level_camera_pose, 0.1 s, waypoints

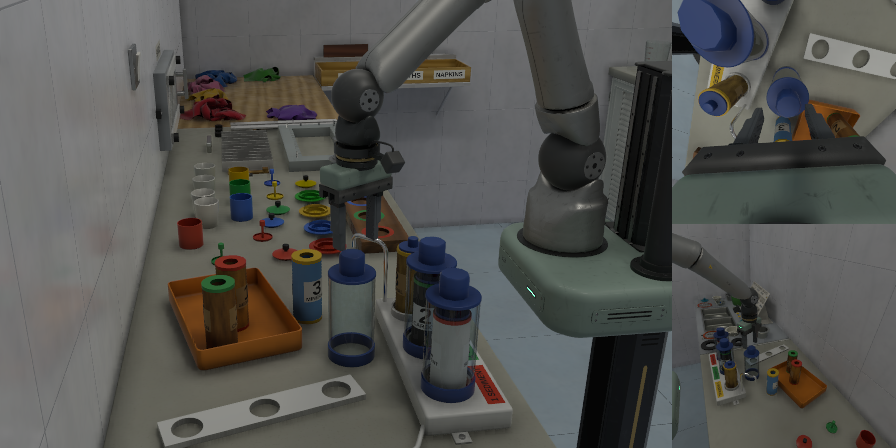R 31 447 1068, 0 100 0, -76 0 -64, 58. Base. Camera 660, 0 37 93, 100 0 0
R508612517500600500424500436058 B500500500

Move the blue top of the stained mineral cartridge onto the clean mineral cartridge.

R511608519500600500424500436058
